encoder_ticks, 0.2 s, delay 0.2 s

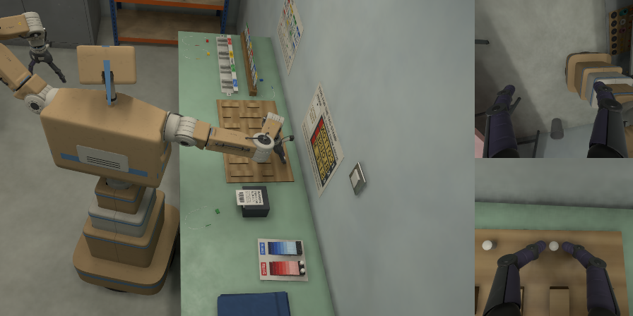R joints 17 82 -25 83 -67 -34 -115, 303 -718 26, 12 -48 -87, -97 -26 0, 25, tips 0 -21 146, 0 21 147. L joints -9 131 19 124 -68 35 -128, 289 413 235, 0 0 -100, 0 -100 0, 126, tips 0 75 146, 0 -74 147. Torso joints 448. Base. Camera -938 -458 1528, 62 -2 -79, 16 -98 15
2239,2985,1767,2987,1280,1662,745,25,0,-21,146,0,21,147,1951,3539,2269,3458,1269,2448,592,126,0,75,146,0,-74,147,448,0,0,2048

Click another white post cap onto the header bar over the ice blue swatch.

2236,2982,1765,2984,1289,1661,741,16,0,-17,146,0,16,146,1950,3539,2269,3458,1270,2448,592,126,0,75,146,0,-74,147,448,0,0,2048
